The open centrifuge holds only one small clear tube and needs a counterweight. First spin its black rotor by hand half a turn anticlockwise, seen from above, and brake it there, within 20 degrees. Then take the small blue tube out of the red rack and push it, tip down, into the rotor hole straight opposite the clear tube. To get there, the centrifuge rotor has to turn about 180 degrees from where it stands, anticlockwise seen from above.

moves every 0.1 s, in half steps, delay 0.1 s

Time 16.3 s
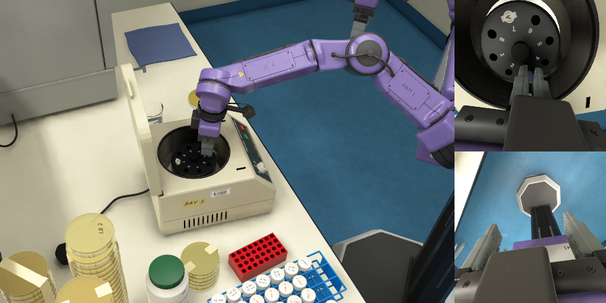C548 R590701529500600500536500593094e645661590 L497757477493600503509497600010e582686487

L500510500
L500508500
L502506500
L502506500
L502508500
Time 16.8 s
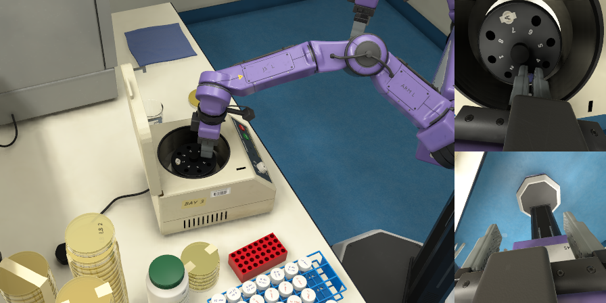C548 R590701529500600500536500593094e645661590 L497759477493600503509497600010e582686487

L500510500
L500500500
hold
hold
hold
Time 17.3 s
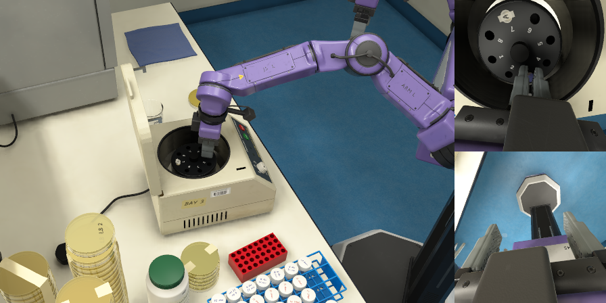C548 R590701529500600500536500593094e645661590 L497759477493600503509497600010e582686487

hold
hold
L500500500500500500515
hold
hold
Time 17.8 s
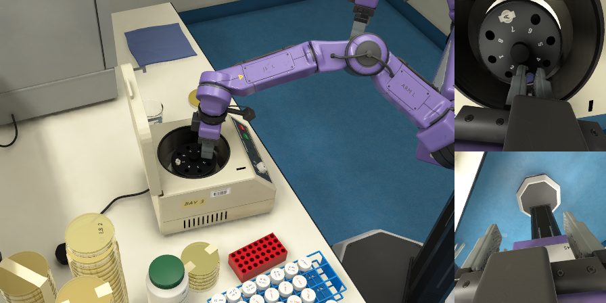C548 R590701529500600500536500593094e645661590 L497759477493600503509497600025e582686487

hold
L500490500
L500470500
L506444499500500500519
L518416500
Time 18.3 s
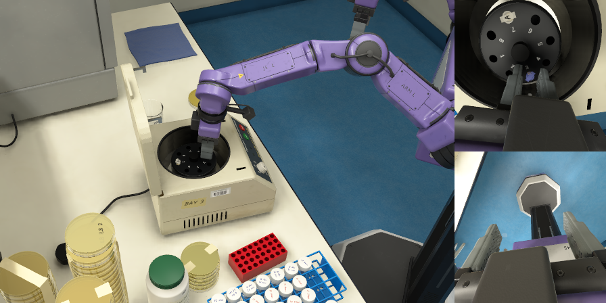C548 R590701529500600500536500593094e645661590 L497757477493600503509497600025e582686487

L537400497500500500540
L560398496500500500535
L571408494500500500524e570422496
L567428493e564428486
L550448496e549444479
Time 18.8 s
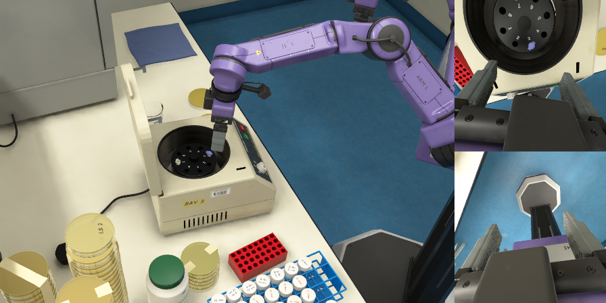C548 R590701529500600500536500593094e645661590 L506739476493600503509497600094e591675487

L529472496e527468485
Le512486492
hold
hold
hold
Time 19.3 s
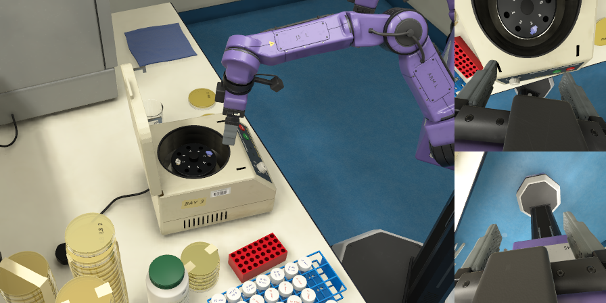C548 R590701529500600500536500593094e645662590 L511734475493600503509497600094e597668485

hold
hold
hold
hold
hold
hold
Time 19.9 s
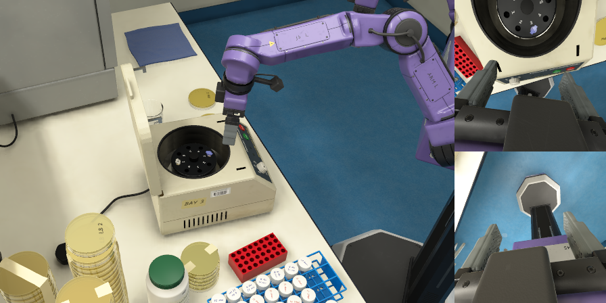C548 R590701529500600500536500593094e645662590 L511734475493600503509497600094e597668485

hold
hold
hold
hold
hold
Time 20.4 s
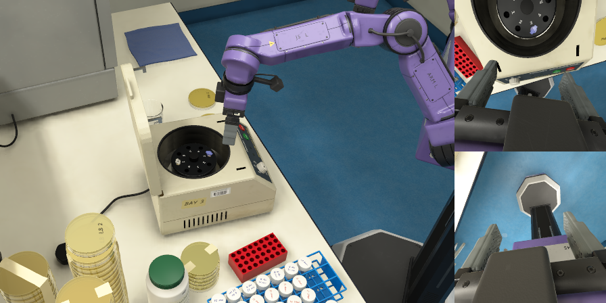C548 R590701529500600500536500593094e645662590 L511734476493600503509497600094e597668485

done
